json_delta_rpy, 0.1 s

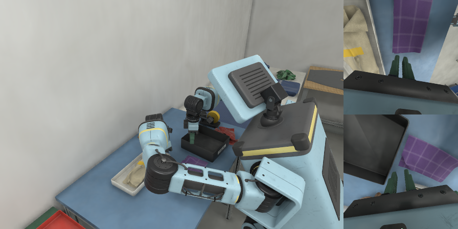R 473 -19 114, 0 2 -100, -52 85 2, 20. L 502 193 98, -25 7 -96, -93 25 26, 10. Base. Camera 37 838 821, 47 -72 -50, -84 -54 -1

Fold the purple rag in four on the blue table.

{"right": {"position": {"x": 0.4, "y": -2.0, "z": 1.1}, "rotation": {"roll": 0.0, "pitch": 0.0, "yaw": -0.5}, "grip": 0.36}, "left": {"position": {"x": -0.6, "y": -2.1, "z": 0.1}, "rotation": {"roll": -0.5, "pitch": -0.1, "yaw": -1.5}, "grip": 0.23}}
